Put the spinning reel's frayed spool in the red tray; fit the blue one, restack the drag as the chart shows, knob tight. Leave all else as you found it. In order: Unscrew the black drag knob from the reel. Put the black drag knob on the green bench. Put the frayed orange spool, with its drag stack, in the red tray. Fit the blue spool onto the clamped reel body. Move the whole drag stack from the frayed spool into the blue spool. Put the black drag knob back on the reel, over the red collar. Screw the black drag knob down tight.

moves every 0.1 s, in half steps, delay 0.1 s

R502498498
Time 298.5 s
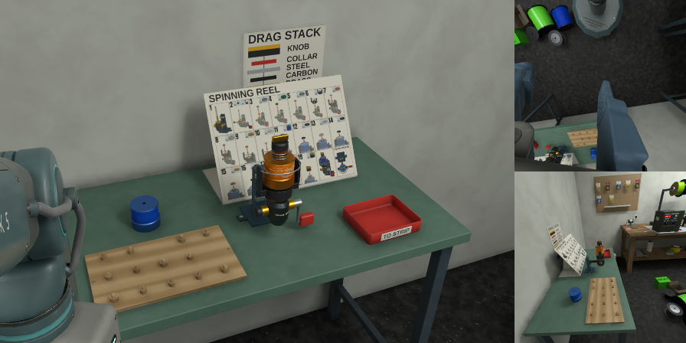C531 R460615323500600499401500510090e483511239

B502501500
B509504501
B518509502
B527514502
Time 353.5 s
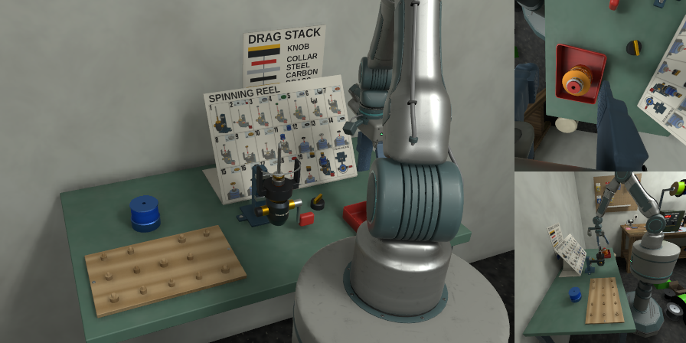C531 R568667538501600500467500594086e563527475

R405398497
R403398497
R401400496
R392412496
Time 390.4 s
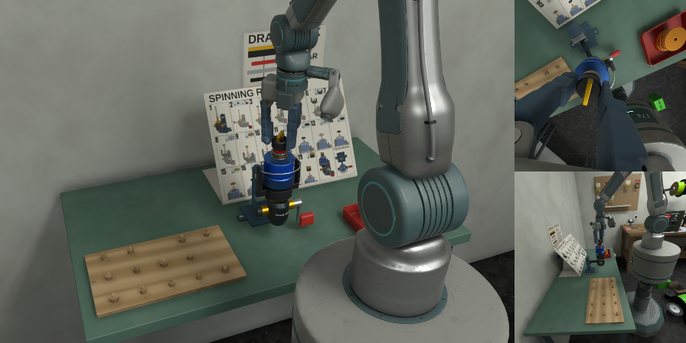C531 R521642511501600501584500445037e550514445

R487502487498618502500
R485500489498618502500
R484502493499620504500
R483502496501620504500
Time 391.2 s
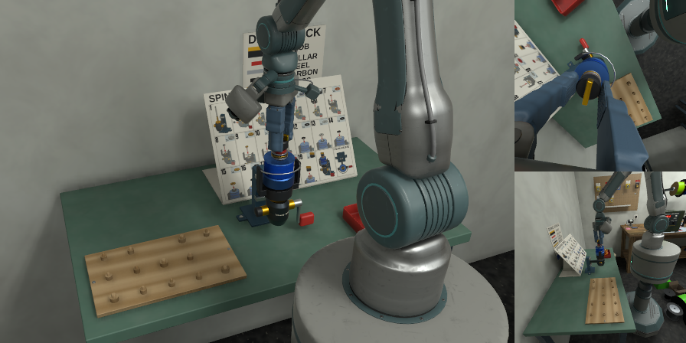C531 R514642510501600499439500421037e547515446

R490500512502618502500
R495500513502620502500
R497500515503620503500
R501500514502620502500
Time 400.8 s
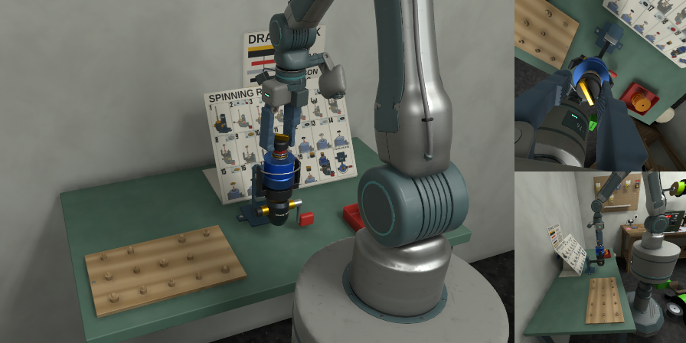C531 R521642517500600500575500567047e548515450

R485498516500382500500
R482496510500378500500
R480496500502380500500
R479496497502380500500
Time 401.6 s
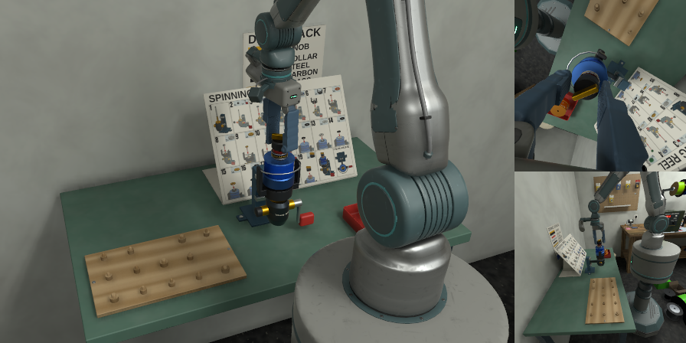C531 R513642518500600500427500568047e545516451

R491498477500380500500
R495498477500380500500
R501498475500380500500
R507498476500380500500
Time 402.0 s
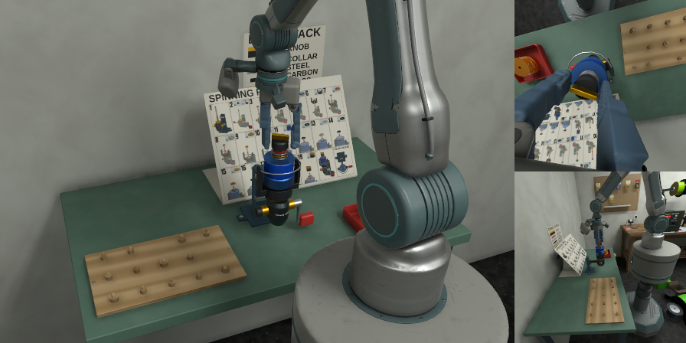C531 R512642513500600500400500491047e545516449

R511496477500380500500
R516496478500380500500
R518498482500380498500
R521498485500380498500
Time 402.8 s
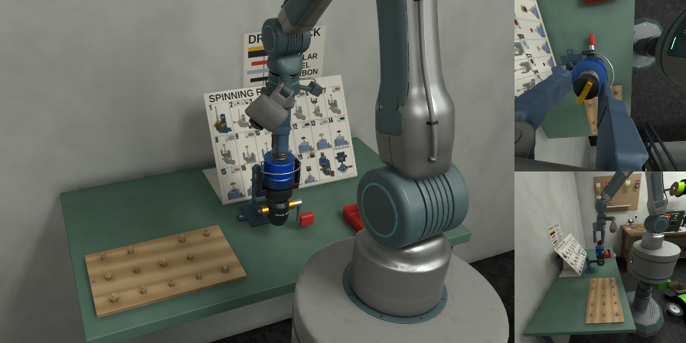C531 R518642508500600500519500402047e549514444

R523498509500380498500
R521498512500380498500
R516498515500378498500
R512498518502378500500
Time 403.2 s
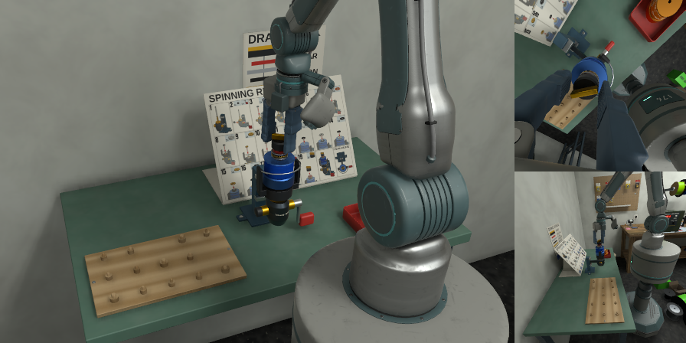C531 R522642511500600500586500448047e550514445

R504498520502380500500
R500496518502388500500
R499496513502426498500
hold
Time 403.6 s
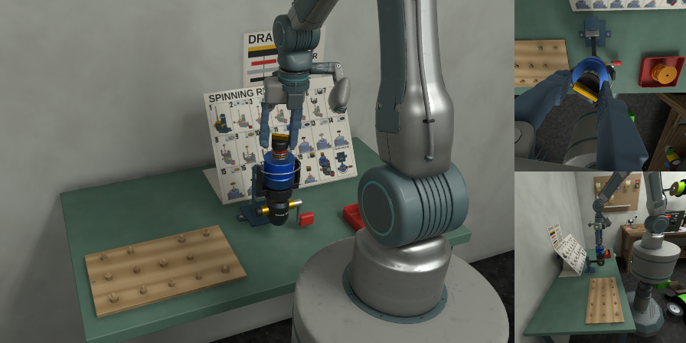C531 R522642515500600500598500519047e549515448

hold
hold
R502498498500500500481
R499498496500508500500
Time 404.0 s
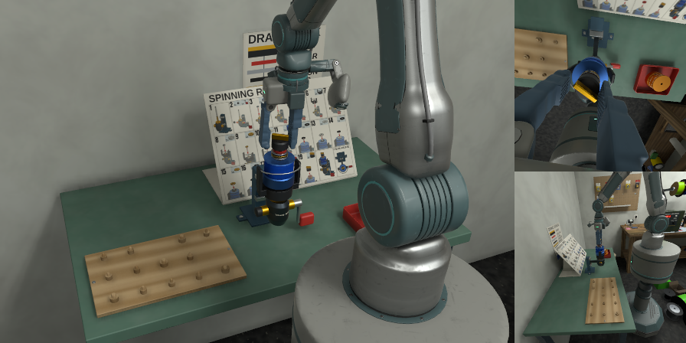C531 R522642515500600500598500520047e549515448

R498498490500546502500
R496498482500590502500
R496498480500616502500
R494498481500620502500
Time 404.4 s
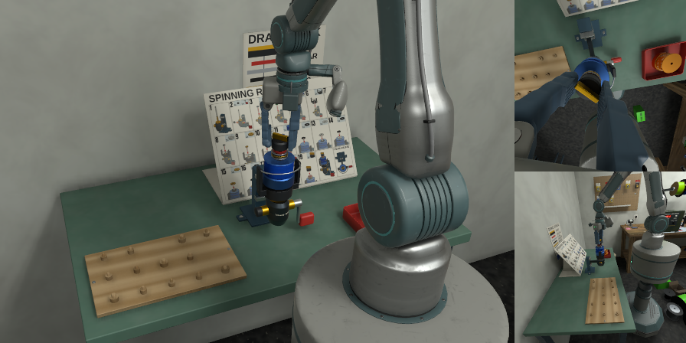C531 R522642512501600500595500470037e549514446

R490498484498620502500
R488498484499620504500
R485498489501620504500
R484498491501620504500
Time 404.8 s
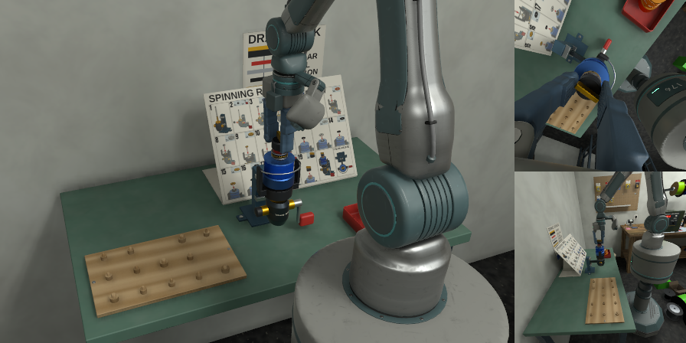C531 R519642510501600500542499409037e549514445

R483498496501622504500
R484498500501622504500
R484498504501620504500
R487498505503620503500
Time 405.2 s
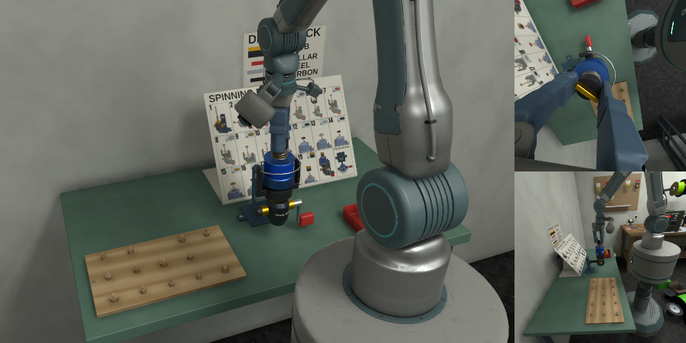C531 R515642510501600499460500408037e547515446

R490498508503620503500
R492498512503620503500
R495498513503620503500
R499498515502622502500
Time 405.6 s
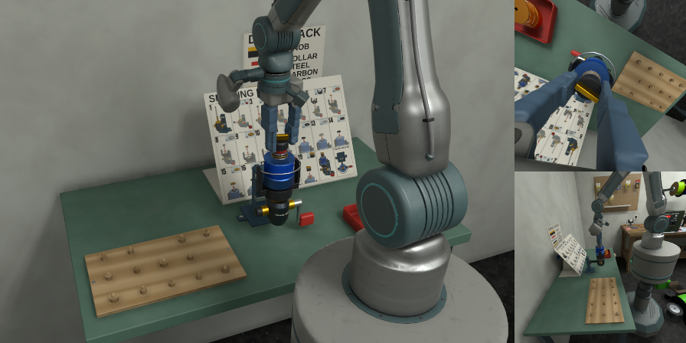C531 R513642513501600499405500468037e546515448

R503498514502622502500
R505498513502620502500
R509498512502620502500
R513498511502622502500
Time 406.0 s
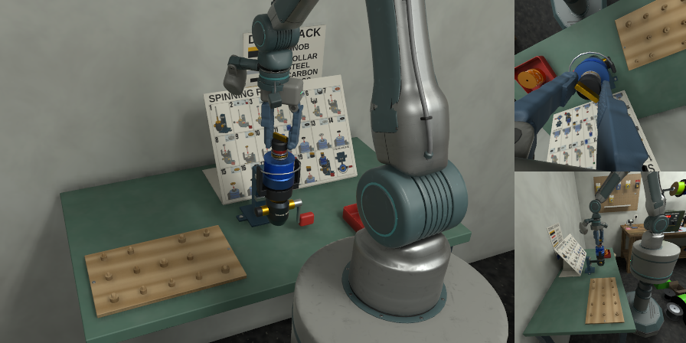C531 R513643516501600499413501549037e545516451

R516496509502622502500
R518498506502620502500
R519498502502620502500
R520498498502620502500
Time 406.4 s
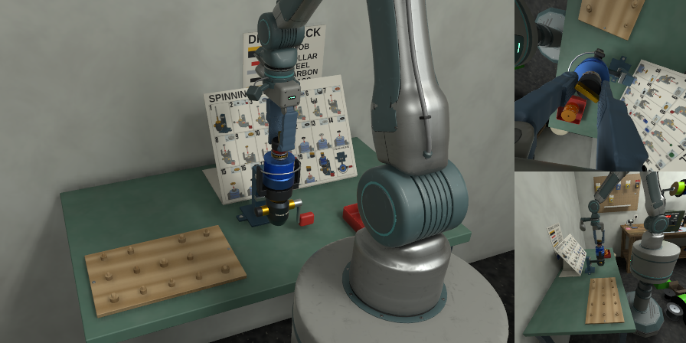C531 R516643518500600499478501597037e546516452

R519498494502622502500
R519498492502622502500
R518498488502622500500
R515498484502612500510
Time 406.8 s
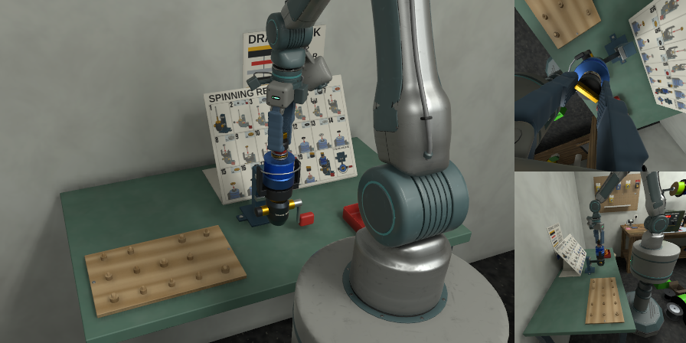C531 R520643518499600499558501581037e548516451

R510498488502574500509
hold
hold
R500498498500492498500
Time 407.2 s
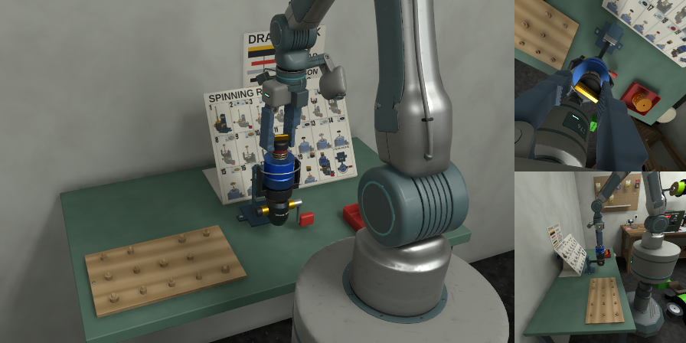C531 R521643517500600500581500558046e549515449

R497498505500452498500
R492496512500408500500
R487496513500382500500
R483498508500380500500
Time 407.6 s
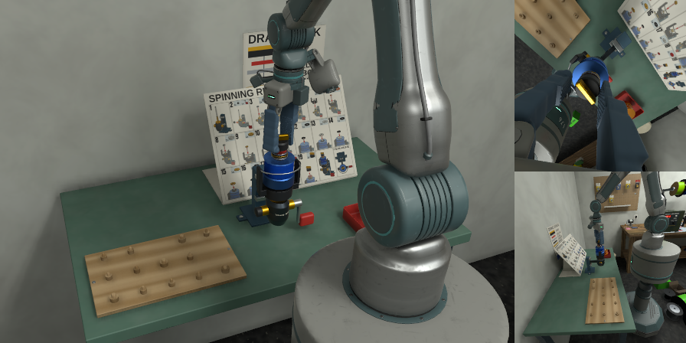C531 R520642519500600500542500591046e548516451

R480500500502380500500
R479498497502380500500
R480496492502380500500
R481496488500380500500
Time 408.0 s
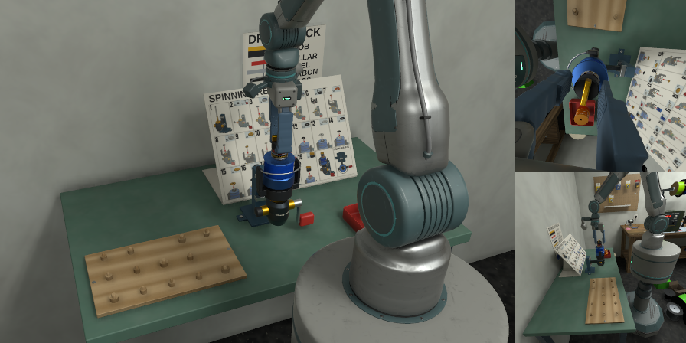C531 R515643519501600500461500592046e546517452

R484498483500380500500
R487498480500380500500
R491498477500380500500
R495496477500380500500
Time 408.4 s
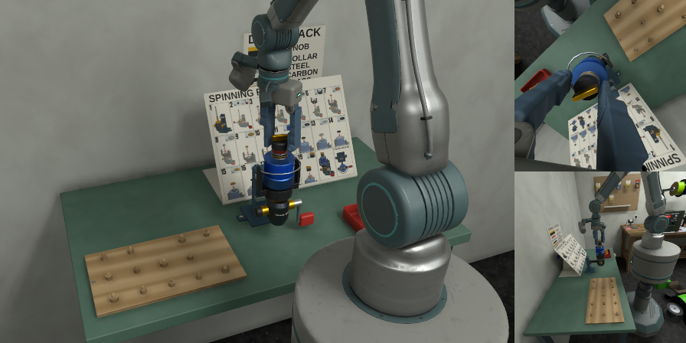C531 R512643515500600500406500533046e545516450

R501498475500380500500
R507498476500380500500
R511498477500380500500
R514498478500380498500
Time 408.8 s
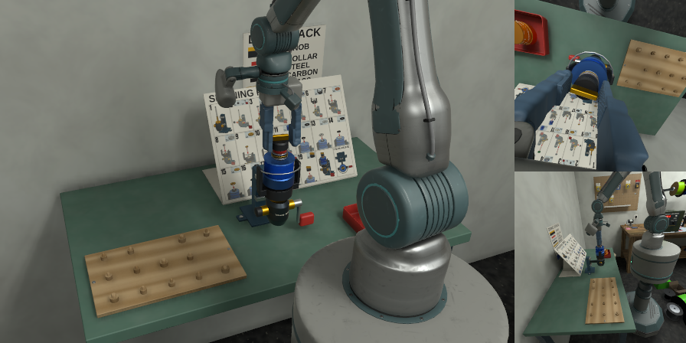C531 R512643511500600501412500452046e546515447

R518498482500380498500
R521498485500380498500
R524496490500380500500
R523498495500380498500
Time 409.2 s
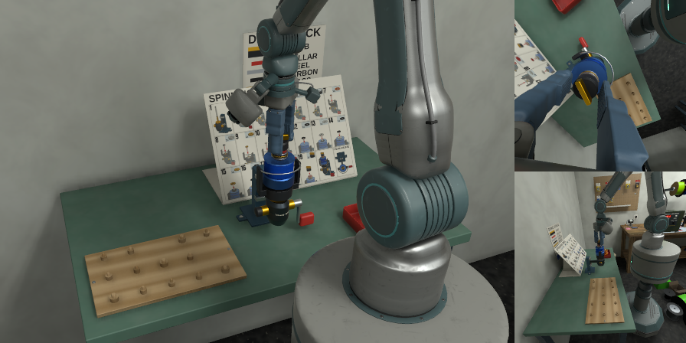C531 R516642508500600501477501403046e548514444

R524498499500380498500
R523498503500378498500
R523496509500378498500
R521498512502380498500
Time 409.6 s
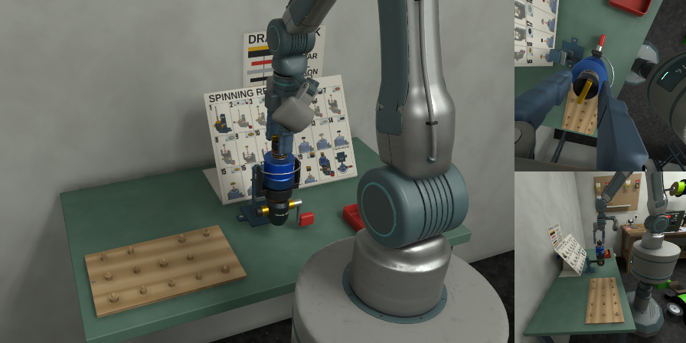C531 R520643509499600500548500413046e549514444

R516498515502380498500
R512498518502380498500
R504498520500380498500
R500498518500388498500
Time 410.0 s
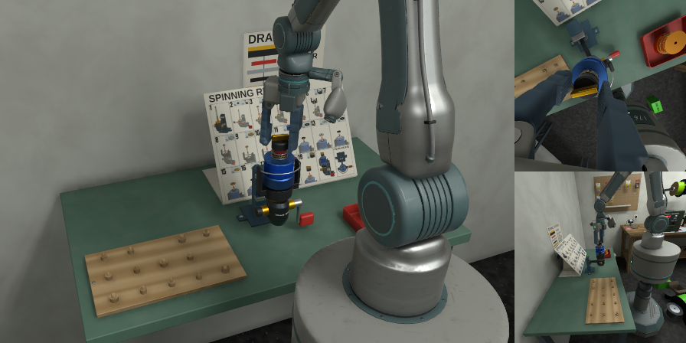C531 R523643513500600500599500488046e550514447

R497498513502426500500
R501498504502468500500
R502498498
hold
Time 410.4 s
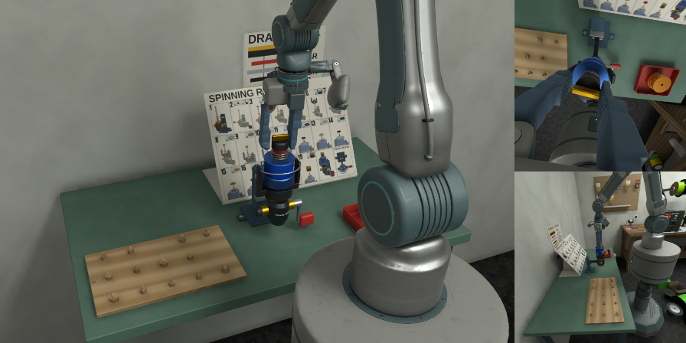C531 R522643515500600500598500521046e549515448

hold
R502496498500502500481
R501496496500510500500
R500498490500548502500
R498498484500590502500
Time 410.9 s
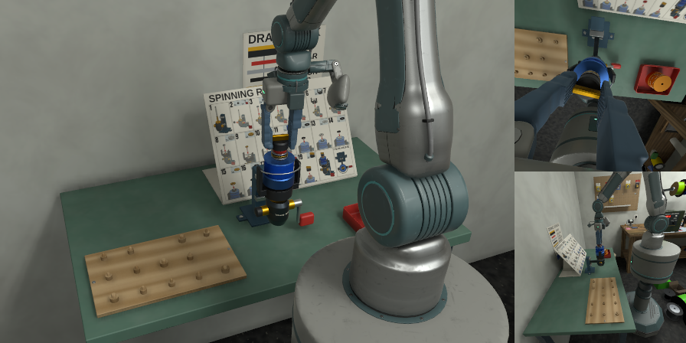C531 R522643514500600500599500516037e549515448

R496498480500614502500
R494498481500620502500
R490498484500620502500
R489498486500620502500
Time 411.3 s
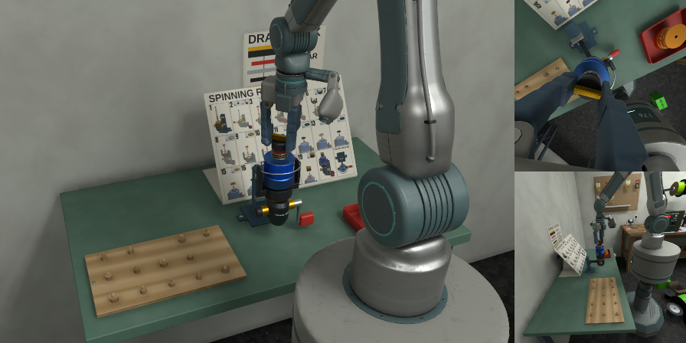C531 R521643511501600500581500442037e549514446

R485498489501620504500
R484498491501622504500
R485498495501622504500
R484498500501620504500
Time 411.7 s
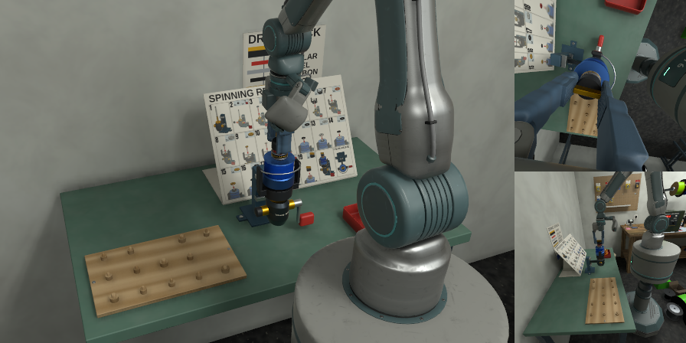C531 R518643509501600500511500401037e548514446

R486498503501620504500
R487498507503620503500
R490498508503620503500
R492498512503620503500
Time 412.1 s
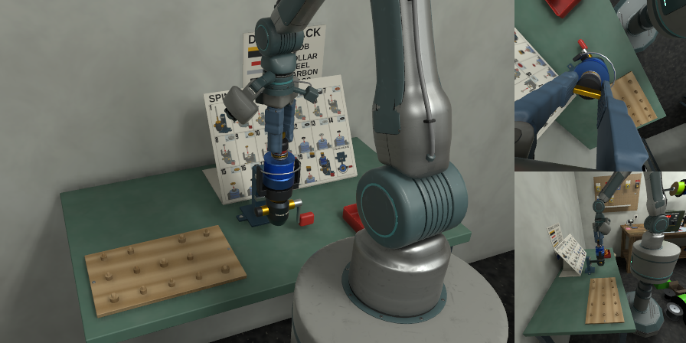C531 R514643511501600499434500425037e546515447

R495498513503622503500
R499498515502622502500
R503498514502622502500
R507498513502620502500
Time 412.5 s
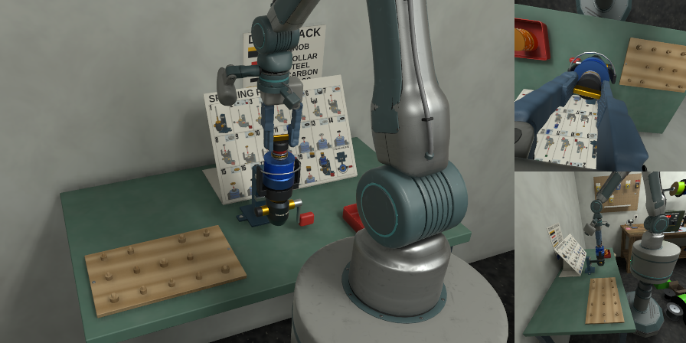C531 R513643514501600499400501499037e545516450

R511498512502620502500
R512498510502622502500
R516498507502622502500
R517498504502622502500
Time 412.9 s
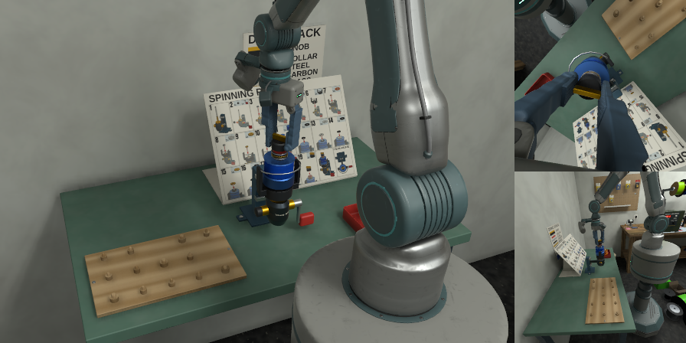C531 R514643517500600499432501574037e546516452

R519498502502620502500
R520498498502622502500
R519498494502622502500
R518498490502622502500
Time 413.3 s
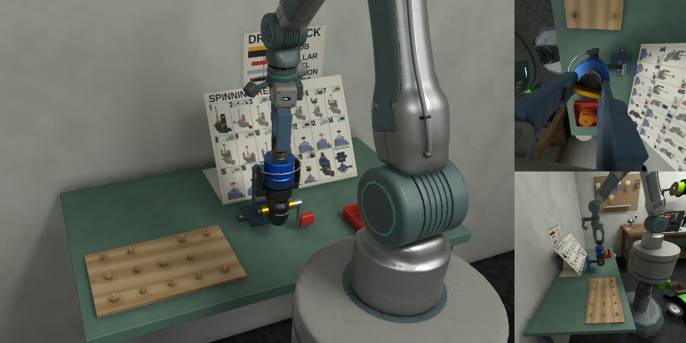C531 R517643519500600499499501600037e547516452

R516498488502620500500
R513498485502612500510
R508498488502574500509
hold
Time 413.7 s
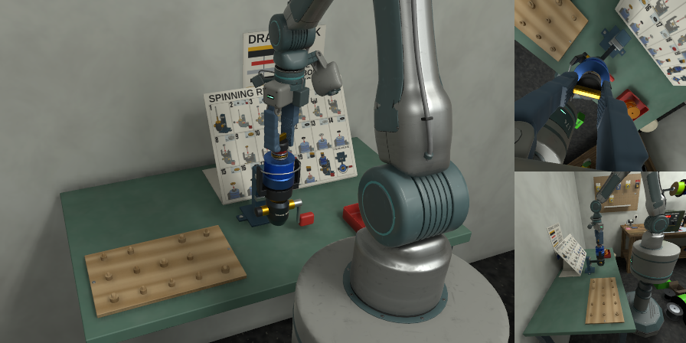C531 R521643517499600500578501563040e549515450

hold
R500496498500492500500
R497496505500450500500
R492496512500404498500
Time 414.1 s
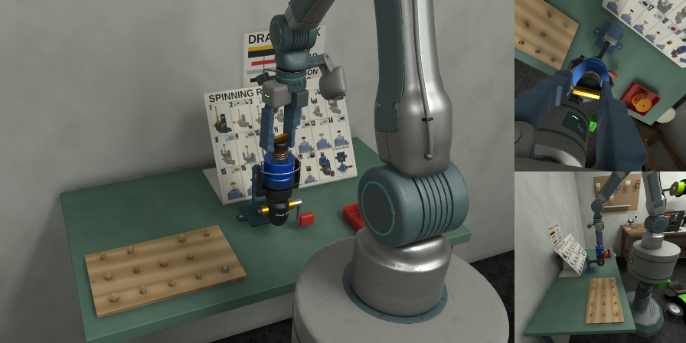C531 R521643517500600500579500561046e548515450

R485498514500378498500
R479498509500372500500
R478500501502372500500
R478498495502372500500
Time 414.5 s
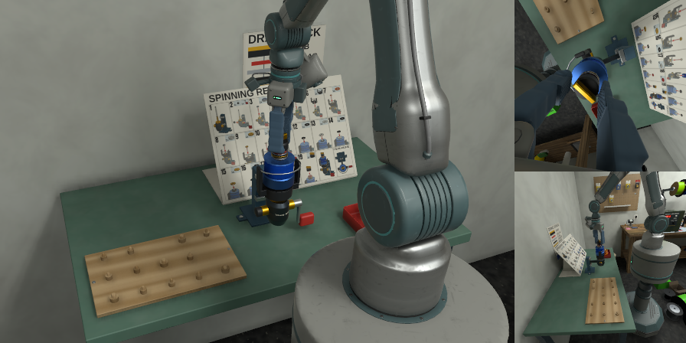C531 R518643519500600499508501600046e546517452

R479498490502374500500
R480496486500374500500
R485496481500374500500
R489496478500374500500
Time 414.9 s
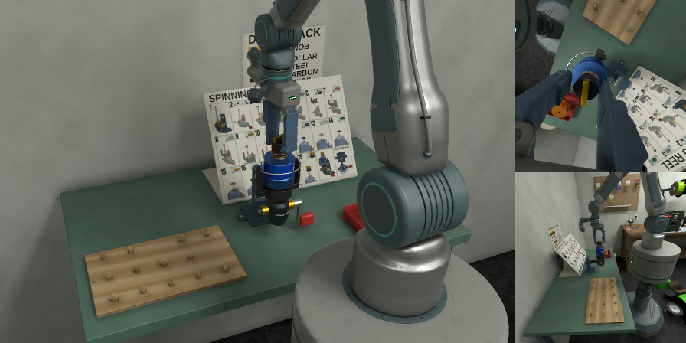C531 R513643518501600500428500569046e545516451

R492498475500374500500
R498498474500372500500
R504498474500372500500
R509498475500374500500
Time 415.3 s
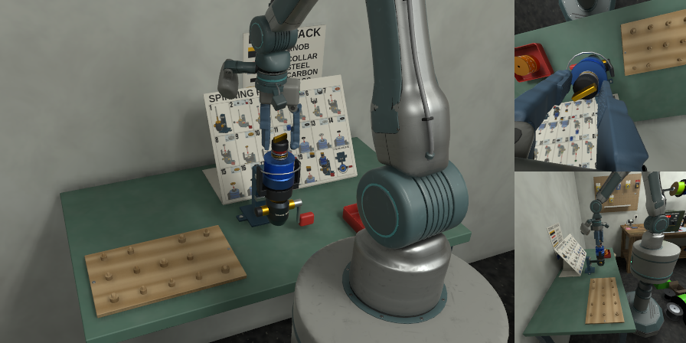C531 R512643513500600500401500488046e546515448

R513498477500374498500
R518498480500374498500
R521498485500372498500
R526498488500372498500
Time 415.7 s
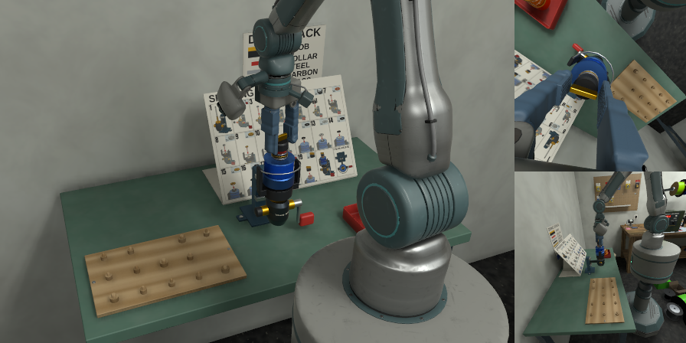C531 R514643509500600501446501416046e547514445

R527498494500374498500
R526498498500374498500
R524498505500374498500
R523498509500372498500
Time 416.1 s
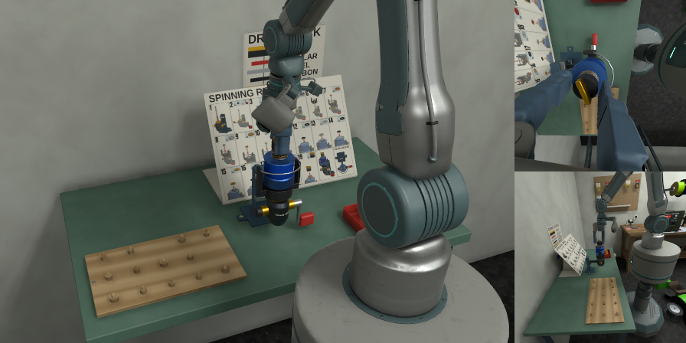C531 R519643508500600500531501405046e549514444

R520498514500372498500
R516496517500374498500
R509496521502374498500
R502498520502382500500
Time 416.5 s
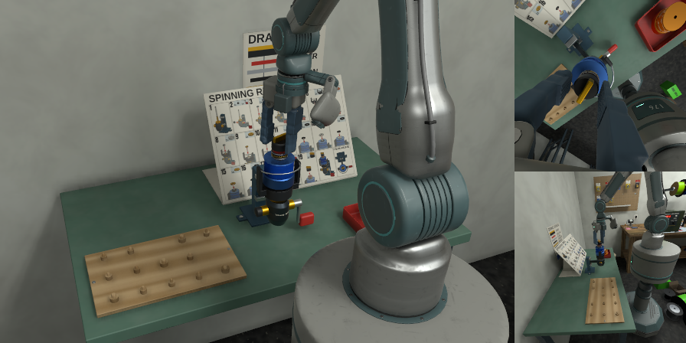C531 R522643512500600499593500463046e550514447

R499498513502422500500
R501498504502468500500
hold
R502498498500500500500
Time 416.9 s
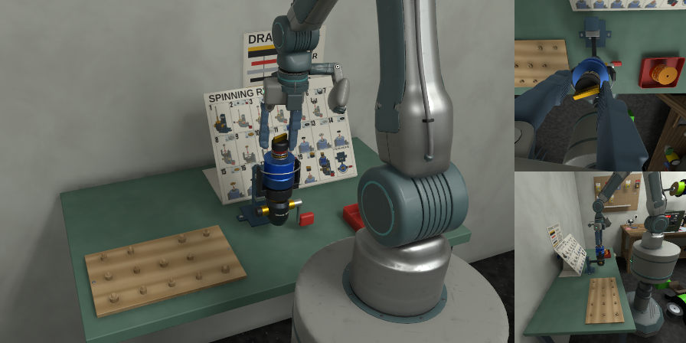C531 R522643514500600500600500508046e549515448

R502498498
hold
hold
R502496498500500500481
hold
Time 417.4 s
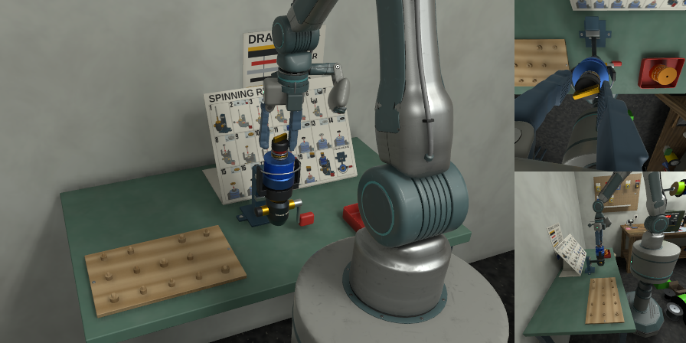C531 R522643514500600500600500508046e549515448

hold
hold
hold
hold
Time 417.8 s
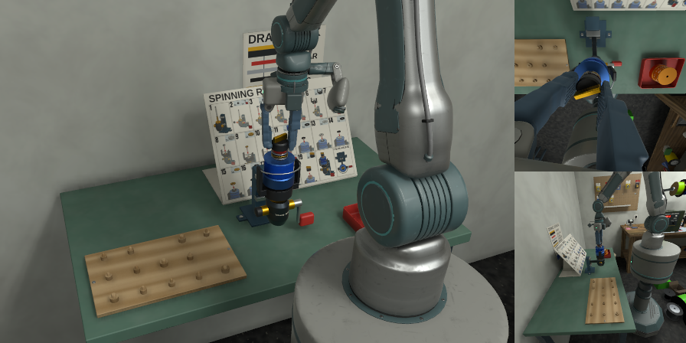C531 R522643514500600500600500508037e549515448

R503498493500526500500
R501498487500572500500
R498498482500608502500
R494498481500620502500
